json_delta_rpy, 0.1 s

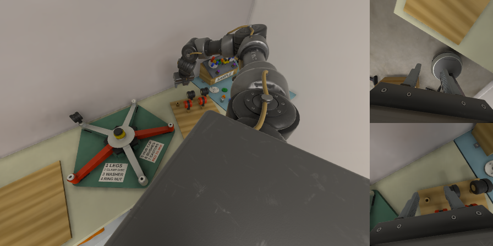R 507 -670 156, 36 -28 -89, -62 -79 0, 62. L 400 310 203, 0 0 -100, -12 -99 0, 51. Base. Head -57 52. Camera 91 -63 709, 33 -52 -79, -84 -54 0

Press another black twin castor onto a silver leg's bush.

{"right": {"position": {"x": -18.8, "y": -19.7, "z": -1.5}, "rotation": {"roll": 0.2, "pitch": 0.4, "yaw": -0.1}}}
